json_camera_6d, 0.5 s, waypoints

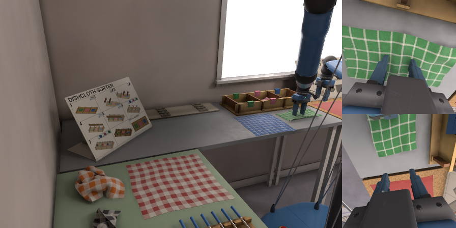R 934 -100 1654, -1 92 39, -35 -36 86, 48. L 785 -6 1640, 0 93 38, 94 -13 31, 49. Base. Camera 629, 0 -93 -38
{"right": {"position": [0.934, -0.100, 1.654], "rotation": [-0.937, 0.127, -0.324, -0.348, -0.364, 0.864], "gripper": 0.048}, "left": {"position": [0.785, -0.006, 1.640], "rotation": [-0.339, -0.358, 0.870, 0.941, -0.127, 0.314], "gripper": 0.049}, "base": [0.000, 0.000, 0.000]}

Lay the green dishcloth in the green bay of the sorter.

{"right": {"position": [0.934, -0.100, 1.654], "rotation": [-0.937, 0.127, -0.324, -0.348, -0.364, 0.864], "gripper": 0.048}, "left": {"position": [0.788, -0.014, 1.638], "rotation": [-0.339, -0.358, 0.870, 0.941, -0.127, 0.315], "gripper": 0.049}, "base": [0.000, 0.000, 0.000]}
